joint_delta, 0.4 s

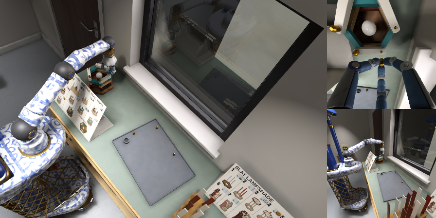R joints -15 59 -6 42 5 79 41, 676 145 192, 0 0 -100, 87 -49 0, 11, tips 0 -13 146, 12 7 146, -11 6 146. Torso joints 586. Base. Camera 54 -739 1423, 47 30 -83, 70 -69 15

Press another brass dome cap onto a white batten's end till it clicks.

R500500500500500500500489t500505498i493496496m508496496 B500517500
